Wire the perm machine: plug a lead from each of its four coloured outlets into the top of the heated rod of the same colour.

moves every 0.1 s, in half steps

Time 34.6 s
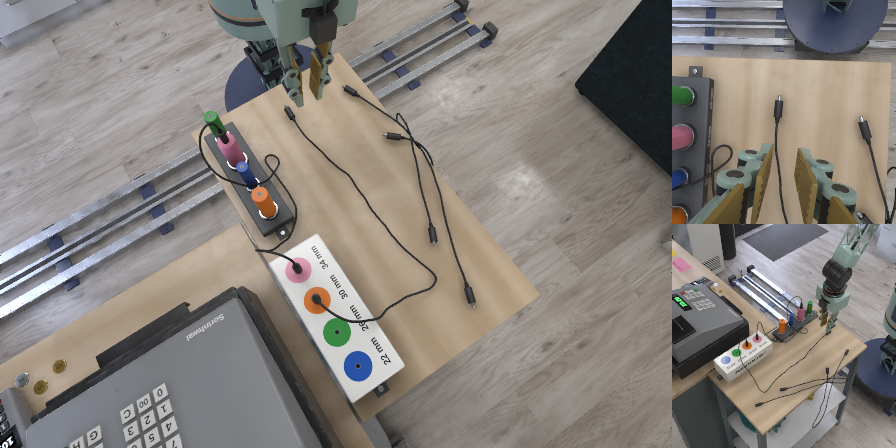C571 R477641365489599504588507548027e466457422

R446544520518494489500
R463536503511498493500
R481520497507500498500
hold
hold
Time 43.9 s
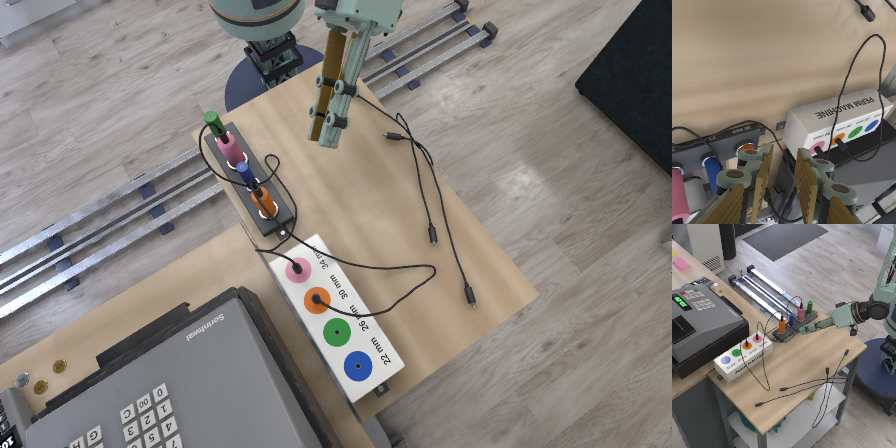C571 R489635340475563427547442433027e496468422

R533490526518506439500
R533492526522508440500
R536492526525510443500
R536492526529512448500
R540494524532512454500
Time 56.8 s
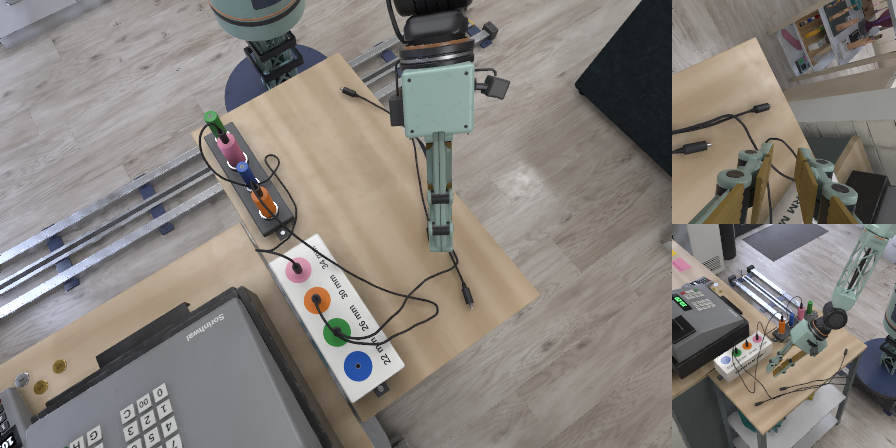C571 R533638295511572431482433428027e491477407

R514492512516446521500
R518494510514446520500
R515496510513446522500
R516494511512446523500
R518494510509446523500
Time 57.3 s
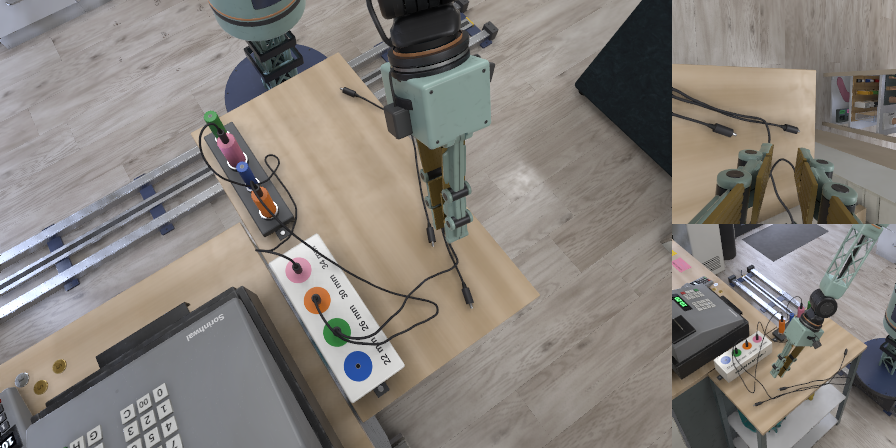C571 R536637300524583450537445425027e483474407

R518496510509446523500
R521500510508446525500
R516504511508448525500
R512510510508448525500
R506516508509448526500
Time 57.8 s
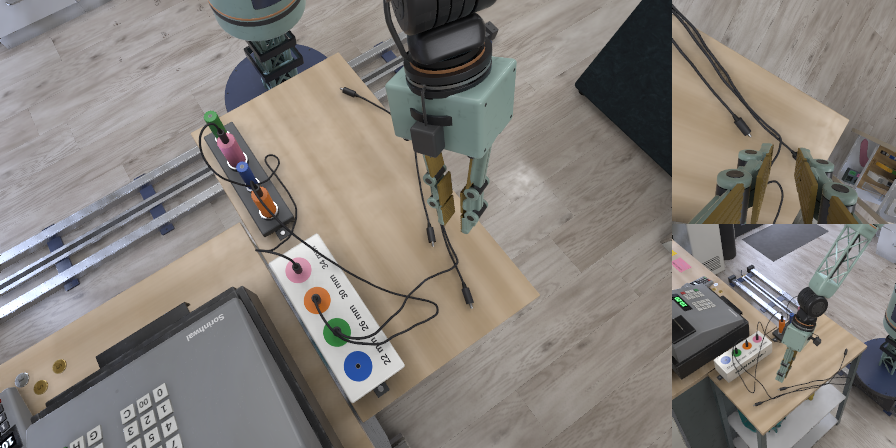C571 R540638303523592468579463451027e483476404

R502520504509448526500
R500522500508450528500
R495524496508450528500
R494522492508452528500
R492524491506456526500
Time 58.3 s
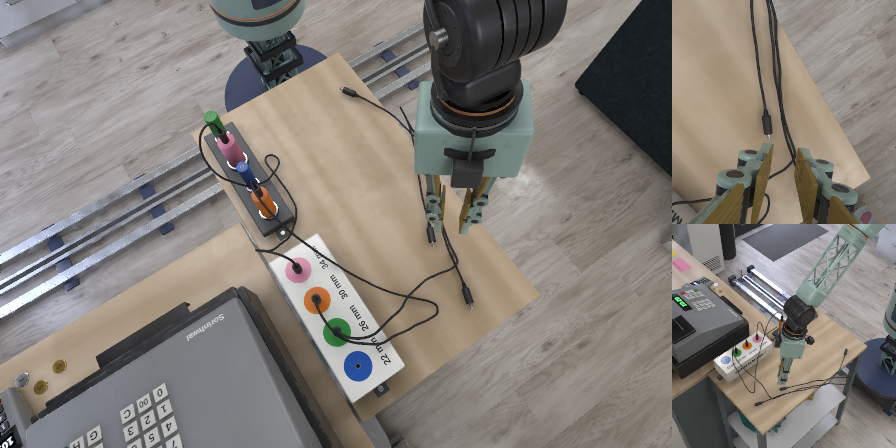C571 R539644302512598482598485486027e488484398

R494518492506462524500
R494516495504472520500
R492514493502480513500
R494510498501490508500
hold
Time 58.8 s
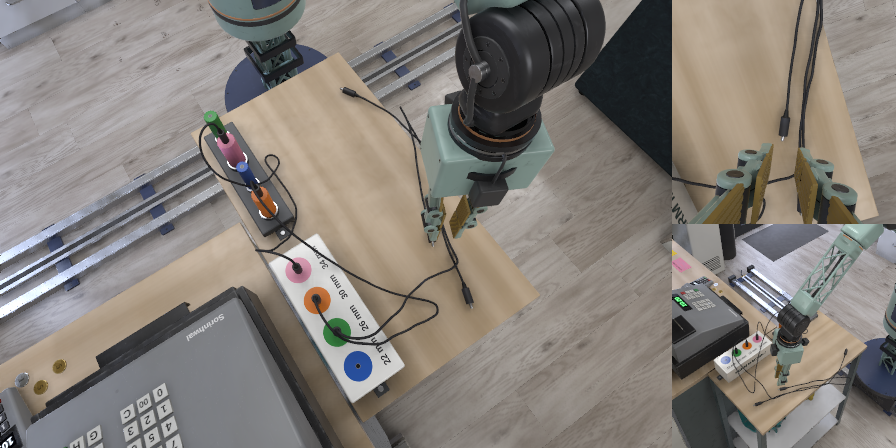C571 R537647301501599487600500510027e492490393

hold
R500500500
R499504502
R497522513
R493544523
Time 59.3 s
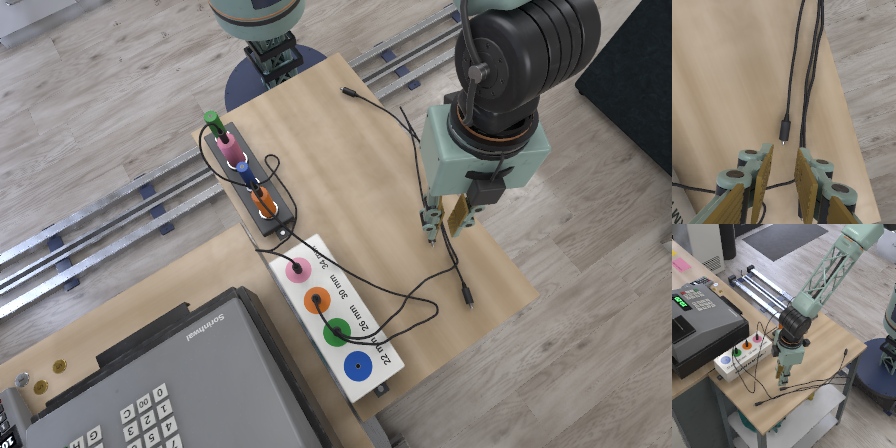C571 R537650302501599487600501510027e493491393

R493564526
R493570523
R495564515
R498552509
R500534503500502497500
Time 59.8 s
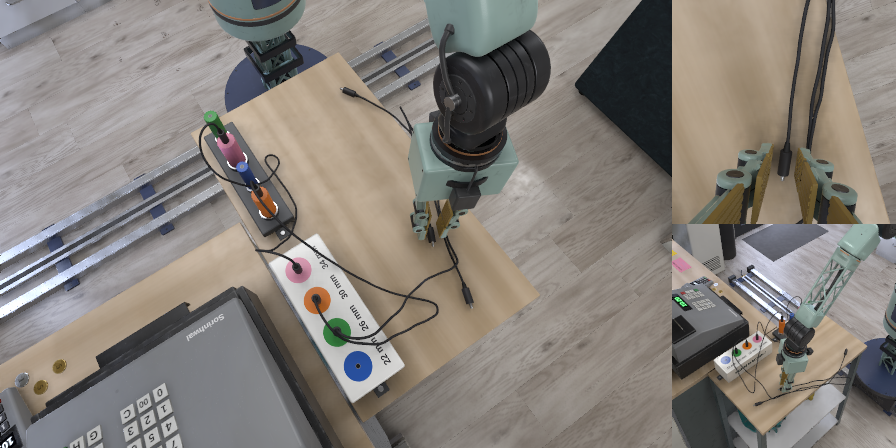C571 R536666306501599487600500509026e496496390

R500522503
R500510500500500500500
hold
hold
R497506500500500500474
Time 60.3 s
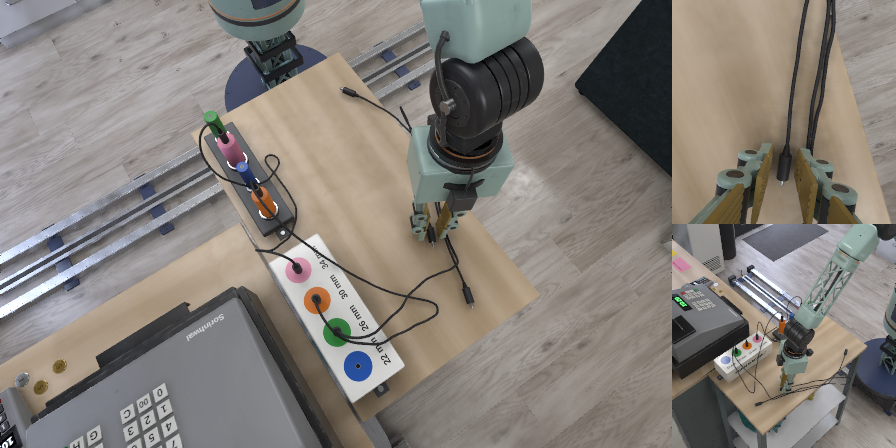C571 R536667307502599487600499509026e496498389

hold
hold
hold
hold
hold
hold
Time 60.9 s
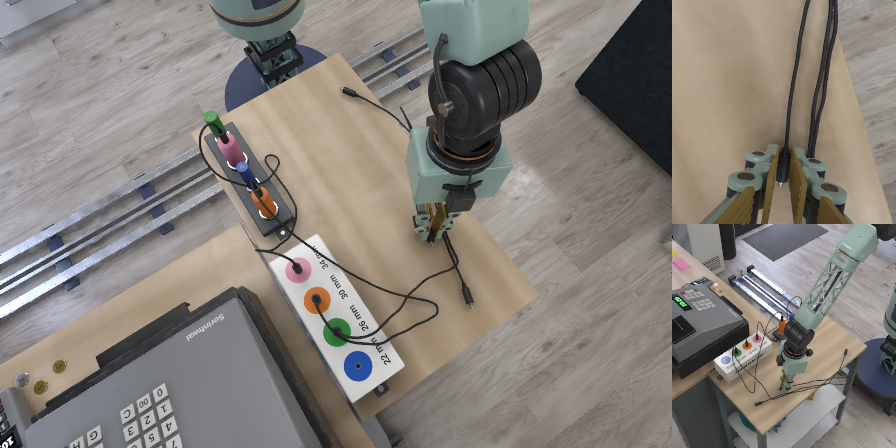C571 R535668307501599487600500509012e496498389

hold
R499478502499496502500
R496452505496490505500
R485426511497480513500
R474418515497470521500
R461418521500462531500
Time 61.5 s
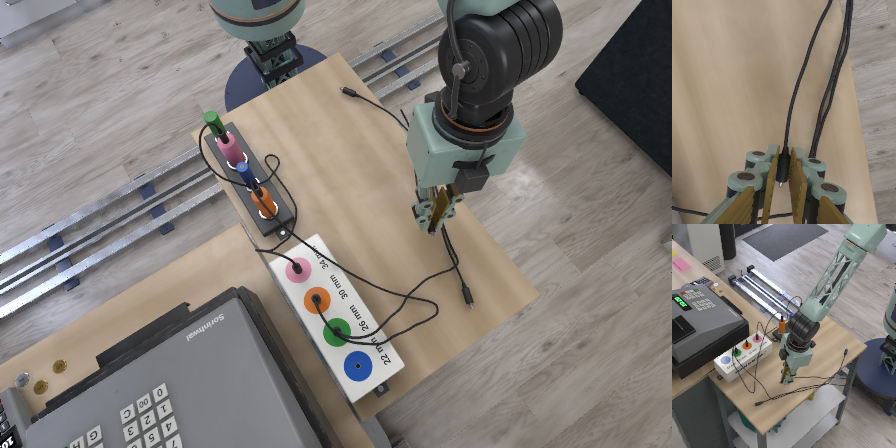C571 R533655308497599484597507523012e494489396

R451424526500460537500
R443438530503460542500
R441448531506460545500
R440456530507462548500
R439464532507462548500
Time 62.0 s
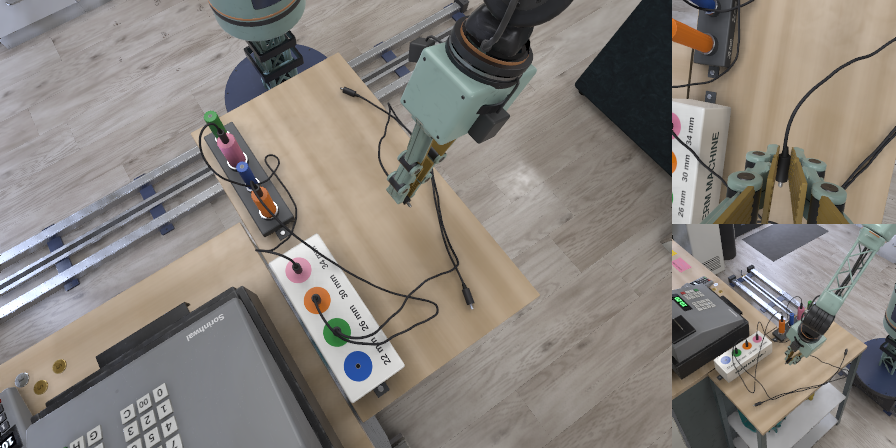C571 R519639316472594480576535556012e496480406

R440472530508464549500
R438476529510466550500
R438482529511466552500
R440484527511468552500
R440488527511468552500
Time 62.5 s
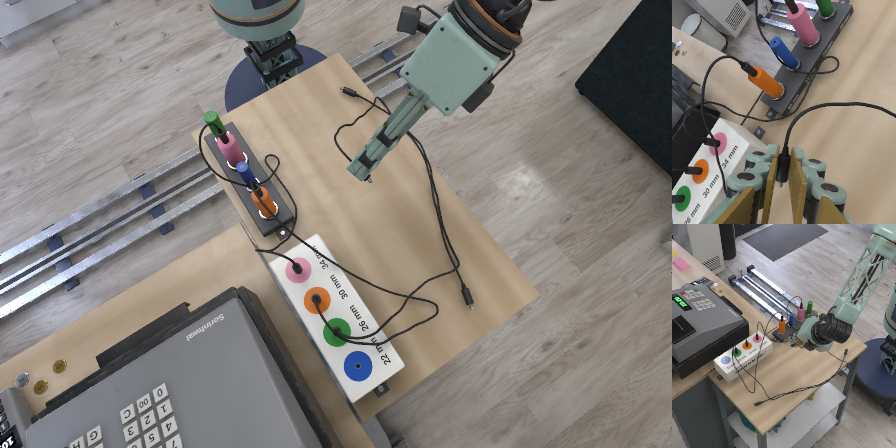C571 R503633323445579473536552578012e502480411

R441490526513468553500
R439494525513470553500
R438496523514472551500
R435498523515472553500
R434500522517472554500
